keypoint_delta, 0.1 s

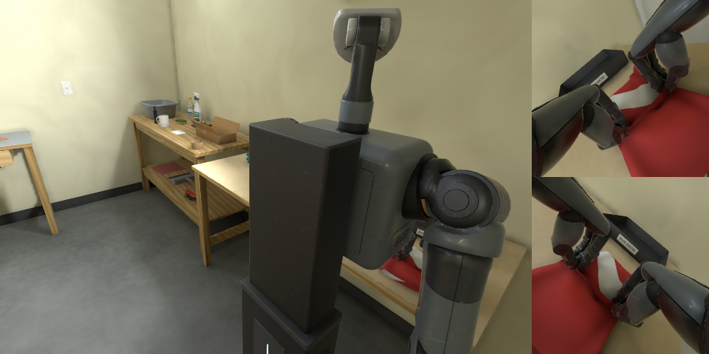R 565 632 702, -6 99 8, 57 -4 82, 0, tips 17 31 123, 23 46 123, 6 45 123, -13 47 121. L 495 632 786, 8 99 -6, -90 5 -42, 0, tips 16 -34 122, 23 -46 123, 6 -44 123, -13 -47 121. Base. Camera 1448, 1 40 92, 100 -2 0

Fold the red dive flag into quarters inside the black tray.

R501500500500499499500499499t504533485i499481490m500493495r500500500 L500500501499499501499499501t505469486i499519490m500506496r500500500 B500500500
